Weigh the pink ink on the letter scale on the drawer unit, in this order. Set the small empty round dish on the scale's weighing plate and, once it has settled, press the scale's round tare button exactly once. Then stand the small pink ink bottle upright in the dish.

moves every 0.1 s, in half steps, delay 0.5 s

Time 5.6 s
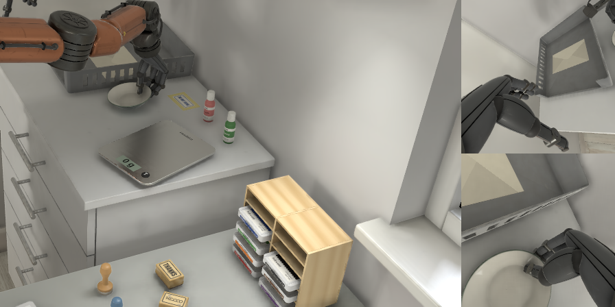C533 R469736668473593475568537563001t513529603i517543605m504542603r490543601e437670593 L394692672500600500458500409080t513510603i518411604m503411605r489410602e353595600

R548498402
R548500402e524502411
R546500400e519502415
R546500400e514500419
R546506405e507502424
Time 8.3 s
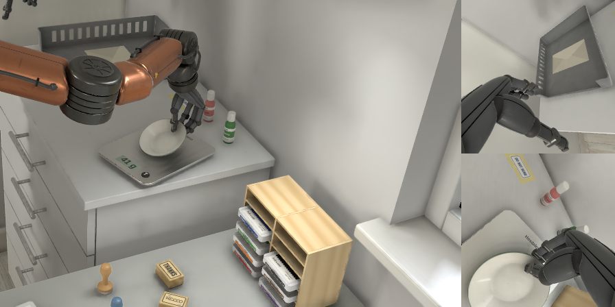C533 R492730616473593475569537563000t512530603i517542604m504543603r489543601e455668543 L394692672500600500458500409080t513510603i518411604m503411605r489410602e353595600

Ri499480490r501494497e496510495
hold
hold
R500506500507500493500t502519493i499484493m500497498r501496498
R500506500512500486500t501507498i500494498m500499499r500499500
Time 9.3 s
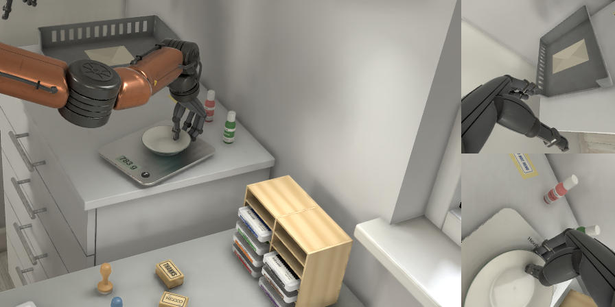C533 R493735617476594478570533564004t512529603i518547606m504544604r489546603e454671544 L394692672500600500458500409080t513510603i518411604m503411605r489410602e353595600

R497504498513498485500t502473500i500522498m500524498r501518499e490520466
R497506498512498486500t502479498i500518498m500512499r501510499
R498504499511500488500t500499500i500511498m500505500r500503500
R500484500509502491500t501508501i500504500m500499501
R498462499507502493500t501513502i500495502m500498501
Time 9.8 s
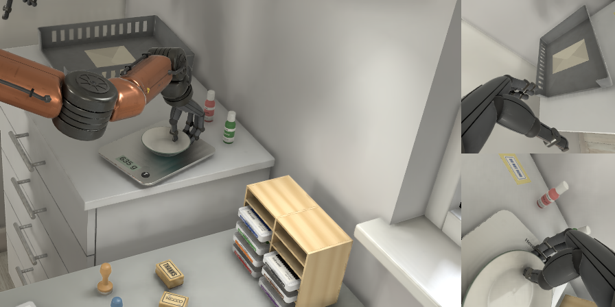C533 R494735617488599489573517566032t512515604i517560605m504560605r489561603e453672535 L394692672500600500458500409080t513510603i518411604m503411605r489410602e353595600

R495438487507500493500t500509501i500493503m500497501
R487430466509502491500t499504500i500493501e494476447
R474454437509502491500t499501500e478492418
R463484415507502490500e461506399
R456502403507502490500e449512392
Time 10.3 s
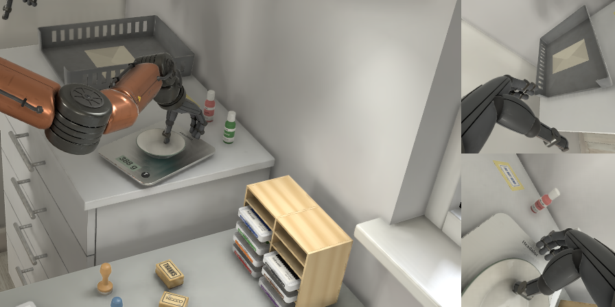C533 R494731617497600498574503567056t513505604i517576604m503572605r489571602e452674529 L394692672500600500458500409080t513510603i518411604m503411605r489410602e353595600

R456508403509502491500e438514394
R457516408507502493500e431518404
R461520416507502493500
R470520435
R480518456
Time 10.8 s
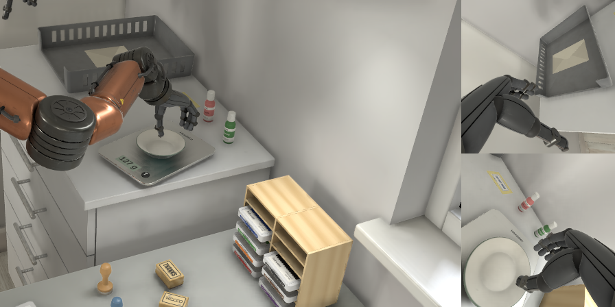C533 R487722600507600505575492566048t513509605i517569605m504570606r489571602e444672507 L394692672500600500458500409080t513510603i518411604m503411605r489410602e353595600

R491510479
hold
R500500500
hold
hold
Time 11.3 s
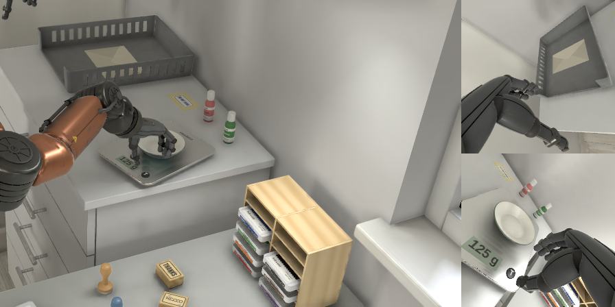C533 R478726581512599510576485564048t513509605i517569605m504570606r489571602e429675488 L394692672500600500458500409080t513510603i518411604m503411605r489410602e353595600

hold
Rt504502500i501503500
Rt526515499i501514499m500509501r500503501
Rt543535488i503530493m500528499r499515500
Rt542553473i504539484m500545490r498530495
Rt518561462i504536480m500542485r497543483
Rt493550465i503522484m500533480r497536481
Rt485530480i501510491m500516488r498521485
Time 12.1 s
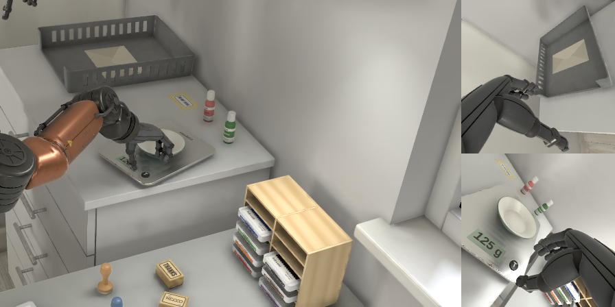C533 R478727580511599510576485564048t519512605i518573605m503572606r489571602e428675488 L394692672500600500458500409080t513510603i518411604m503411605r489410602e353595600

Rt489511494i499500500m500506495r499506494
Rt497496504i495485512m500482512r500494505
Rt495482511i492457522m500441516r502459518
Rt486471510i494434518m501416489r505424501
Rt473464502i497441507m502430466r506424469
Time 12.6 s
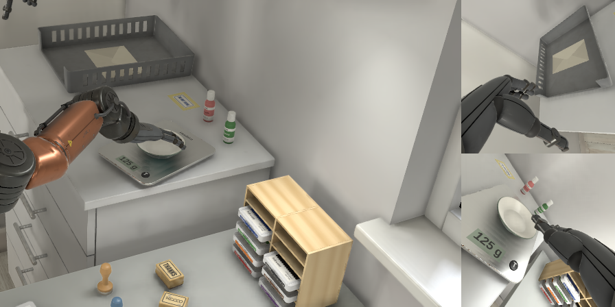C533 R478727580511599510576485564026t553584564i522617585m503626588r486619585e428675488 L394692672500600500458500409080t513510603i518411604m503411605r489410602e353595600

Rt473465497m502465462r504453458
Rt476464496i500485498m501491480
Rt478463493i500492498
Rt480465493i499493498m500500495r500499495
R497506500t481464492i499493498m500500496r500500496
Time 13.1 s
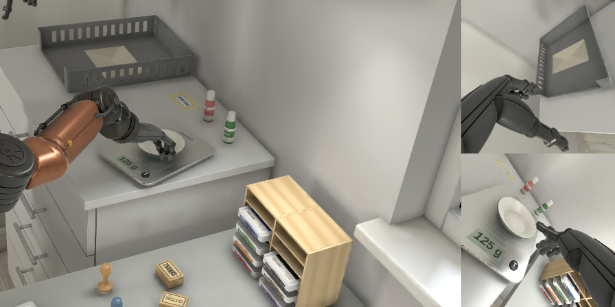C533 R478727580511599510576485564000t544576573i513560608m504545586r490547589e428675488 L394692672500600500458500409080t513510603i518411604m503411605r489410602e353595600

R494516501t480463491i498495498
R492524501t481463491
R490526503t483464491
R492518501t490463487i497496499
R494508501t493470495i498496499
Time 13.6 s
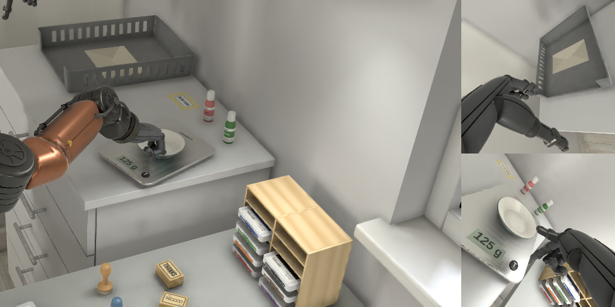C533 R478727580511599510576485564000t542574576i512552607m505537563r492533557e428676488 L394692672500600500458500409080t513510603i518411604m503411605r489410602e353595600

Rt495490499i497498499
R500500500t496495499i498498499
Rt497497499i498498499
R504500501t497498500i499498499
R509502504t497499500
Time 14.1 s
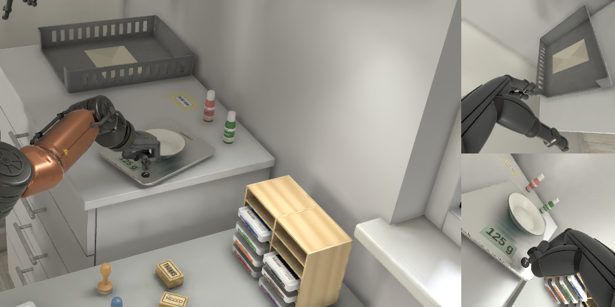C533 R476732581511599510576485564000t526542567i514545606m505536562r492534556e426680488 L394692672500600500458500409080t513510603i518411604m503411605r489410602e353595600

R511508505i499498499
R506516502t498500500i499498499
R502520501i500498499
R500520500i500498500
R498520499i499500500
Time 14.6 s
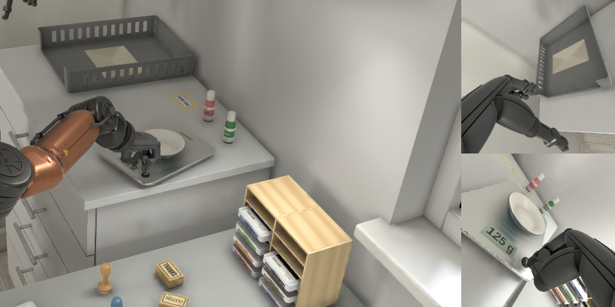C533 R477732581511599510576485564000t521537567i514542605m505536562r492534556e426680488 L394692672500600500458500409080t513510603i518411604m503411605r489410602e353595600

Rt499500500i500501501
Ri500500501
hold
Ri500501501
R497508498
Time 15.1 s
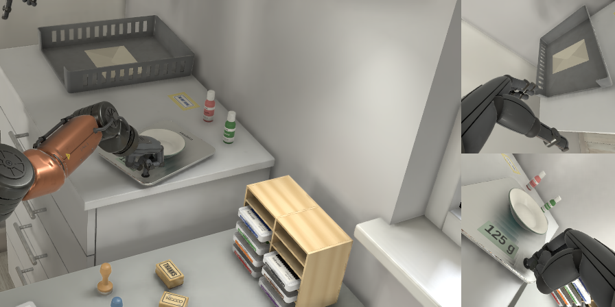C533 R478735582512599511575484564000t519537567i515538604m505536562r492534556e427682490 L393692672500600500458500409080t513510603i518411604m503411605r489410602e353595600

R497490498
R501458506499498502500i500502501
R505424513497498500500
R514414532496496502500i499502501
R526428560498496503500e560456550
R539450584498496503500e567474575
